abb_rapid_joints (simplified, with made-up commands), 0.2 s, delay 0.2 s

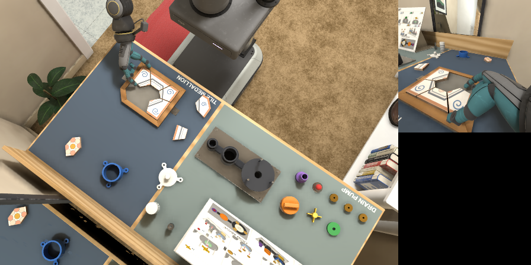R joints 93 43 66 131 39 21 -60, 424 -25 31, 0 64 -76, 100 1 0, 44, tips 13 1 105, 13 77 105, 6 37 55. Torso joints 513. Base. Camera 644 366 1075, -16 -12 -98, -58 82 0
MoveAbsJ [93.3,43.0,66.4,131.0,38.5,20.6,-60.4], v10, fine, tool0;
g_MoveTo 43.6;
Set_thumb [12.9,0.8,104.6];
Set_index [12.5,76.7,105.3];
Set_middle [5.5,37.4,54.5];
Set_torso [513.4];
Set_base [0.0,0.0,0.0];

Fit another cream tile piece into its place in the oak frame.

MoveAbsJ [92.7,38.0,77.4,137.2,43.0,16.7,-56.5], v300, fine, tool0;
g_MoveTo 42.3;
Set_thumb [12.6,1.5,104.5];
Set_index [13.5,76.8,105.3];
Set_middle [5.5,36.3,62.2];
Set_base [0.1,0.1,0.0];
